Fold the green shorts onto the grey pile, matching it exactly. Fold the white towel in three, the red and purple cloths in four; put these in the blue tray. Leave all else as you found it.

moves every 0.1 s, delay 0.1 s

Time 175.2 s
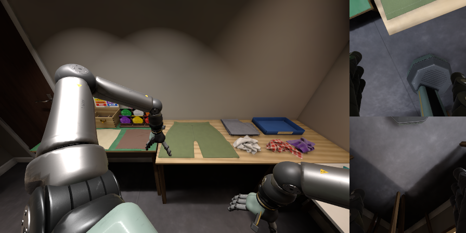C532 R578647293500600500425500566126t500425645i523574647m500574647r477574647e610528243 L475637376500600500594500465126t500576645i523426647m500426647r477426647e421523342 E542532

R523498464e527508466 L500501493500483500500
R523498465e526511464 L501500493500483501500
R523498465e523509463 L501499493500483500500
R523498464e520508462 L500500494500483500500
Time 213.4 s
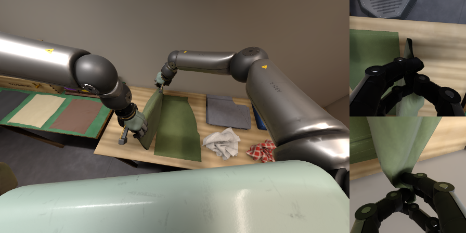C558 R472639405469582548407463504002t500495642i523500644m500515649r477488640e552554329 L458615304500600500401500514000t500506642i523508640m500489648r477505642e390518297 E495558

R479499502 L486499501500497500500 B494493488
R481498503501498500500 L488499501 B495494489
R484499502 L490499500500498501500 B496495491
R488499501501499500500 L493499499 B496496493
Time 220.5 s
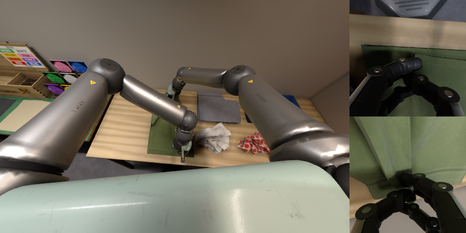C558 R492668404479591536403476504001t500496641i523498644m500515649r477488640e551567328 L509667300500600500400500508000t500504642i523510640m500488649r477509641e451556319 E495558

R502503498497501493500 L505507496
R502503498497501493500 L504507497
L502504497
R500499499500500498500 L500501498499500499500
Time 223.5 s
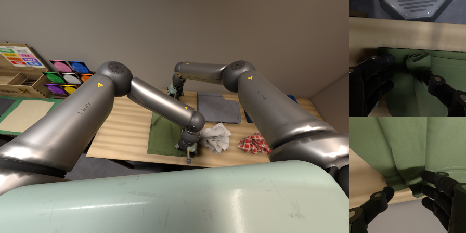C558 R499663401488594532401485506040t500470645i523528646m500528646r477528647e554561329 L516665300500600500400500508040t500530645i523472646m500472646r477472646e456555318 E495558

R506482494e510486502 L504483501500501500500e504486501
R507481495 L504482501
R506481495 L504482501
R506483494 L503484501
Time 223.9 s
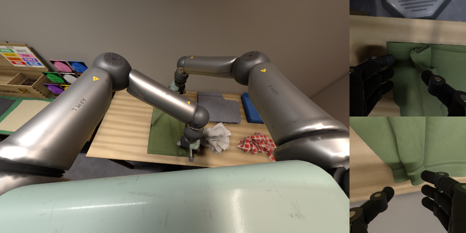C558 R502655400488594532401485506040t500470645i523528646m500528646r477528647e560554330 L518657300500600500400500509040t500530645i523472646m500472646r477472646e457549318 E495558

R505483495 L503484501
R504489496 L501490500
L500496499
hold
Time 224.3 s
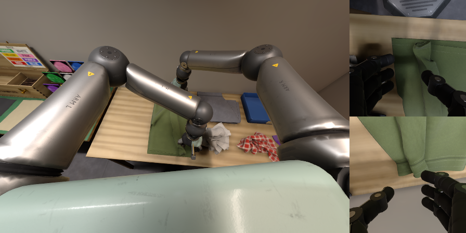C558 R504650398488594532401485506040t500470645i523528646m500528646r477528647e563551330 L519652301500600500400500509040t500530645i523472646m500472646r477472646e457547318 E495558

hold
R499499499
hold
hold
R499498499
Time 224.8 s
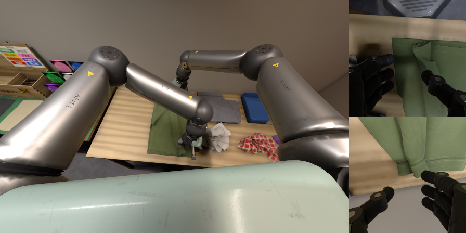C558 R503649398488594532401485506040t500470645i523528646m500528646r477528647e563551330 L519652301500600500400500509040t500530645i523472646m500472646r477472646e457547318 E495558

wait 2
R499499498
hold
R498502494498501499500 L494502501
R495508485494501497500 L484507504
R492513478490500496500 L477511506501500500500
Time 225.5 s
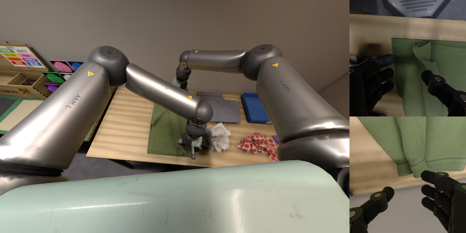C558 R503650397489595530401487507040t500470645i523528646m500528646r477528647e560552330 L517653302500600500400500509040t500530645i523472646m500472646r477472646e454547319 E495558

R490514476489500496500 L475513507
R491513476489500496500 L475513507
R493513475489500496500 L476512507
R493513476489500496500 L475512507
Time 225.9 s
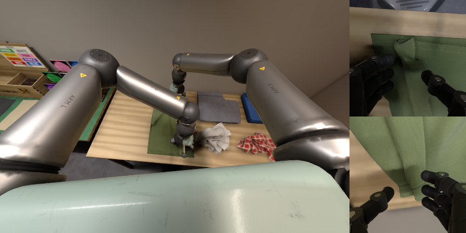C558 R500657387495599514401494508040t500470645i523528646m500528646r477528647e552556330 L507659305500600501400500509040t500530645i523472646m500472646r477472646e445550320 E495558

R493514476489500496500 L476512507500499500500e480503500
R494513481492500496500 L480512505
R497512490 L489511502
R500513497 L495511500
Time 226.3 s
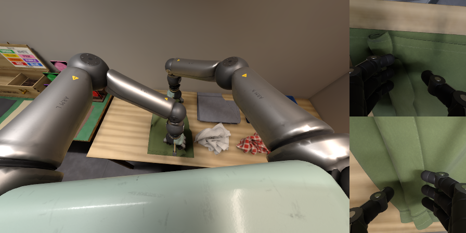C558 R497665378501600501400500509040t500470645i523528646m500528646r477528647e542561328 L498666308500600500400500508040t500530645i523472646m500472646r477472646e439553320 E495558

R502512499 L498511500
R502512498 L498511499
R500512499 L497511499
R499509499 L497508499
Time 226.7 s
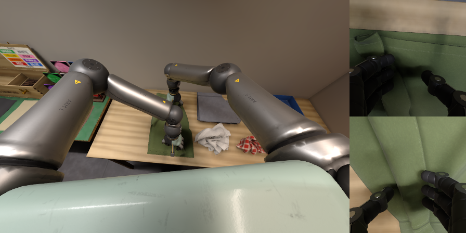C558 R497670378501600501400501509040t500470645i523528646m500528646r477528647e539565326 L497671308500600500400500508040t500530645i523472646m500472646r477472646e438557319 E495558

R500504499 L499504499
hold
R501499498
hold
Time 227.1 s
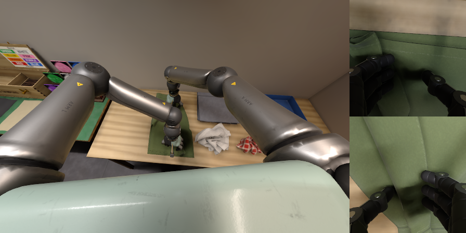C558 R497672378500600501400500509040t500470645i523528646m500528646r477528647e539566326 L496673308500600500400500508040t500530645i523472646m500472646r477472646e438558319 E495558

hold
hold
R502499498
hold
hold
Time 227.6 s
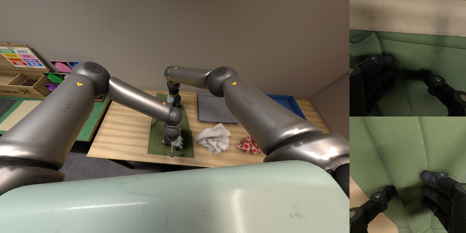C558 R498672378501600501400500509040t500470645i523528646m500528646r477528647e540566326 L496672308500600501400500508040t500530645i523472646m500472646r477472646e438558319 E495558

hold
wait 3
R506499498 L505499499
R511499497 L509499498
R513499497 L512500497
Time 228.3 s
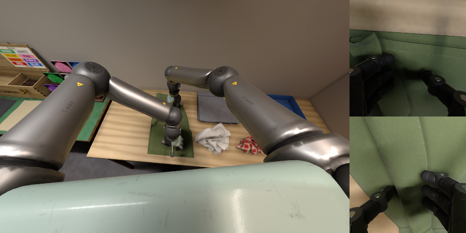C558 R499672378501600501400501509040t500470645i523528646m500528646r477528647e543566327 L498672308500600501400500508040t500530645i523472646m500472646r477472646e440558319 E495558

R514499497 L512500497
R513499497499500500500 L511499497
R513499497 L511499497
R513499497 L511500497
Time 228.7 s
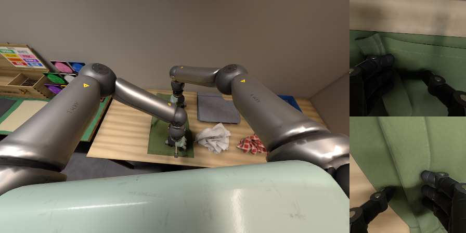C558 R504672377500600500400500509040t500470645i523528646m500528646r477528647e548565328 L502672307500600501400500508040t500530645i523472646m500472646r477472646e444559319 E495558

R513499498 L512500497
R513499497 L512499497
R513499497 L511499498
R513500497 L511500498
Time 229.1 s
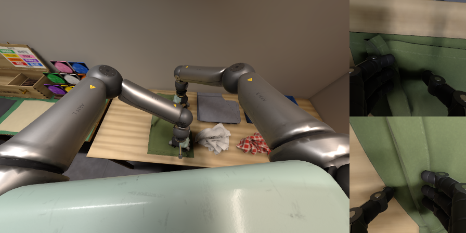C558 R510672377500600500400500509040t500470645i523528646m500528646r477528647e554564329 L507672306500600500400500508040t500530645i523472646m500472646r477472646e448560319 E495558

R512500497 L511500498
R512499497 L511500498
R512499497 L512499497i500498500
R513499498 L511499497
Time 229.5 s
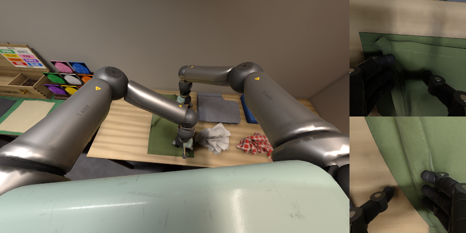C558 R515672376500600500400500509040t500470645i523528646m500528646r477528647e560564329 L512672306500600500400500508040t500530645i523473646m500472646r477472646e453561318 E495558

R512499497500500501500 L511500497i500498501m500500501
R512499497 L511500497
R512499497 L511499497i500497501
R512499498 L511499498e507508497
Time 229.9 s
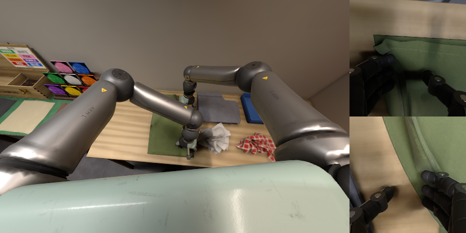C558 R521672376499600500400499509040t500470645i523528646m500528646r477528647e566563328 L517672305500600500400500508040t500530645i523473647m500472647r477472646e457562317 E495558

R511499498 L510500498m500500499e505511497
R507499498 L506500498i500499500
Li500501500
hold
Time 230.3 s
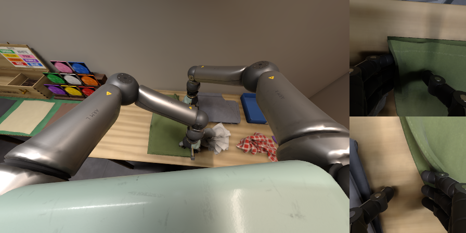C558 R525672375499600500400499509040t500470645i523528646m500528646r477528647e569563328 L521672304500600500400500508040t500530645i523471647m500472646r477472646e458565316 E495558

hold
R499499499
hold
hold
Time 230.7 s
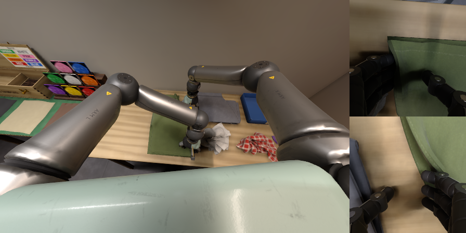C558 R525672375499600500400499509040t500470645i523528646m500528646r477528647e569563328 L521672305500600500400500508040t500530645i523472647m500472646r477472646e459565316 E495558

R500492498500498499500 L498492500500502500500
R500484498500497499500 L496486501500504500500
R500480498500496500500e501486503 L495483501499504500500
R500482497499496500500 L495484501499504500500
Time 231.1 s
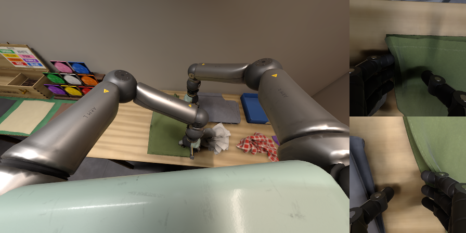C558 R525667375500600500400500505040t500470645i523528646m500528646r477528647e570559329 L520668305500600500401500513040t500530645i523472647m500472646r477472646e457561317 E495558

R500482498500496500500 L495484502500504500500
R500483497500495500500 L494484502500505500500
R500484494500490500500 L488485507500510500500
R500487491500485500500 L480488512500515500500
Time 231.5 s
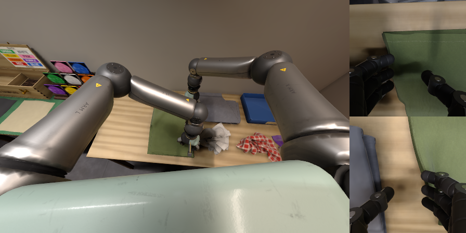C558 R525660374500600500400500495040t500470645i523528646m500528646r477528647e573554329 L517661307500600500403500522040t500530645i523472647m500472646r477472646e453556318 E495558

R501488490500483499500 L475489515500517500500
R501489489499483499500 L474489516500517500500
R501489489499482500500 L475488516500518500500
R502489489500482500500 L476488515500518500500
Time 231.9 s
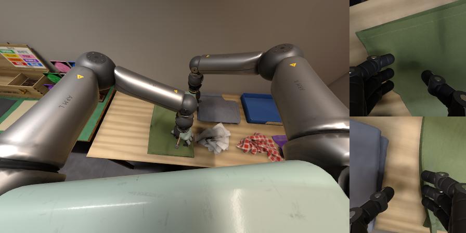C558 R526656370500600499405500469040t500470645i523528646m500528646r477528647e576549328 L506657314500600500412500547040t500530645i523472647m500472646r477472646e443549320 E495558

R502488489500482500500 L476489515500517500500
R501488489500483500500 L476489515500517500500e479483499
R500488489500482500500 L475489515500518500500e480481498
R501489490500482500500e501486499 L475488516500518500500
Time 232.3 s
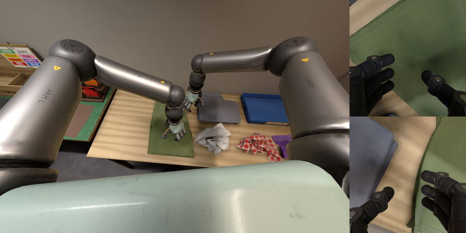C558 R527651365500600500417500445040t500470645i523528646m500528646r477528647e580544327 L496652321500600500427500569040t500530645i523472647m500472646r477472646e433541319 E495558

R502489490499482500500e501487499 L475488515500518500500
R501488490499483500500 L476489515500518500500
R501489489500483500500 L476489515500518500500
R501489489500482500500 L476488516500518500500
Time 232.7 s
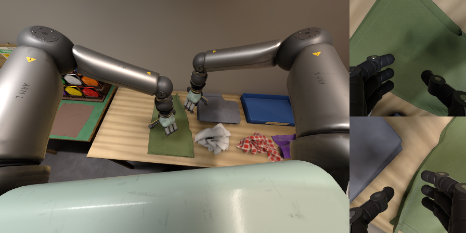C558 R528647361500600500434500425040t500470645i523528646m500528646r477528647e582539326 L486648328500600500449500586040t500530645i523472647m500472646r477472646e425535318 E495558

R502489489500482500500 L476488515500517500500
R502488489500482500500 L475488516500517501500
R501488489500482500500 L475489516500518501500
R501489489499483500500 L476489515500518500500
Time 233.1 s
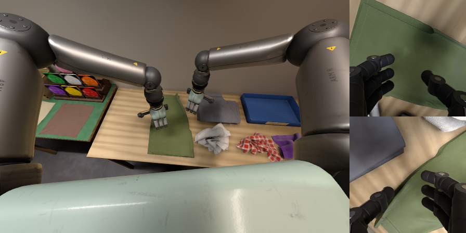C558 R528642357500600500457500410040t500470645i523528646m500528646r477528647e585535325 L475643336500600500473500596040t500530645i523472647m500472646r477472646e417529315 E495558

R502489490499483500500 L476489515500518500500
R502489490500482500500 L476488515500518500500
R501489489500482500500 L476488515500518500500
R501489490500484500500e500488497 L478489514500516500500
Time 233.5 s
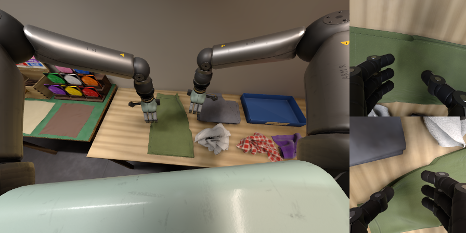C558 R529638353500600500483500401040t500470645i523528646m500528646r477528647e587531323 L465638343500600500500500600040t500530645i523472647m500472646r477472646e411524311 E495558

R501493493500490500500 L486493508500510500500e497492496
hold
R500499499 L500499500
hold
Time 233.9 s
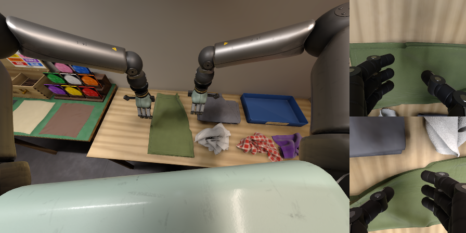C558 R530636352500600500492500400040t500470645i523528646m500528646r477528647e588528323 L461636345500600500509500600040t500530645i523472647m500472646r477472646e410521310 E495558

hold
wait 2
R499499499
hold
hold
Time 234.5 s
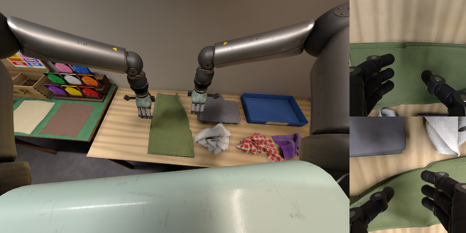C558 R529636352500600500491500400040t500470645i523528646m500528646r477528647e587528323 L461636345500600500509500600040t500530645i523472647m500472646r477472646e410522310 E495558

hold
R498499499 L498499498
R495499498500499500500 L496499497 B501499497
R492499498 L492499495500499500500 B502497494
R489500498500498500500 L489499494500498500500 B502496491
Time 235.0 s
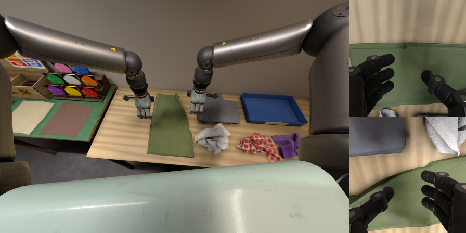C558 R527636352500600500492500400040t500470645i523528646m500528646r477528647e586528324 L460636344500600500508500600040t500530645i523472647m500472646r477472646e409521310 E495558

R485500498500497500500 L486500492500498500500 B503495489
R482499497500497500500 L483499490500497500500 B504494486
R478499496500497500500 L479499488500496500500 B505493483
R476499496500497500500 L477500487500496500500 B505492481
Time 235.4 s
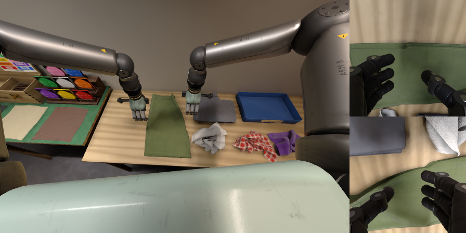C558 R520636351500600499497499400040t500470645i523528646m500528646r477528647e579528326 L452636341500600500503500600040t500530645i523472647m500472646r477472646e401521306 E495558

R475499495500496500500 L476500486500496500500 B505492480
R473499495501495500500 L475499484500496500500 B506491479
R471499493501495500500 L474498483500496500500e480497485 B506491478
R471499493500496500500 L473499483500495501500 B506490477
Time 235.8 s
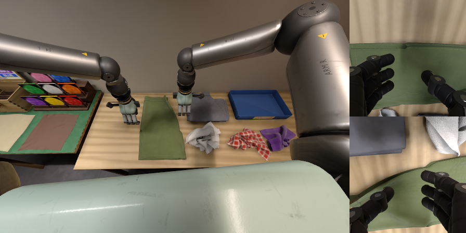C558 R508636349501600500504500400040t500470645i523528646m500528646r477528647e569529328 L441636334500600500497500600040t500530645i523472647m500472646r477472646e391521299 E495558

R472500493500496501500 L474499482500495501500 B506490477
R472499492500495501500 L475499481500496500500 B506490477
R474499492500495500500e473500501 L477499482500496500500 B506491478
R474499492500496500500e474499500 L477499482500496500500 B506492479
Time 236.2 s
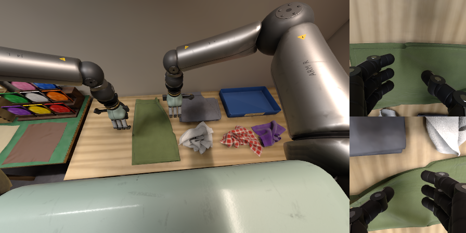C558 R495636345501600500510499401040t500470645i523528646m500528646r477528647e558530328 L430636327500600500490500600040t500530645i523472647m500472646r477472646e381521291 E495558

R476499492500497500500 L479499484500496500500 B505492482
R479499492500497500500 L482499485500496500500 B504493483
R483499493500497500500 L485499486 B504494485
R487499494500497501500 L489499489500498501500 B503495487
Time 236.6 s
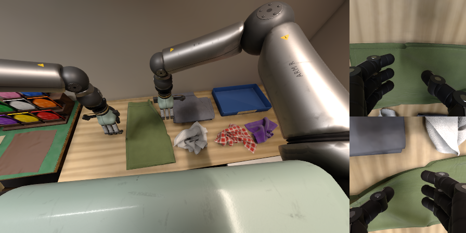C558 R486636343501600499515499401040t500470645i523528646m500528646r477528647e550530328 L422636320500600500485500599040t500530645i523472647m500472646r477472646e373522282 E495558

R489500495 L491499491 B503496490
R493500496501499500500 L494499493500498500500 B502497493
R496499498501499500500 L496499495 B501498496
hold
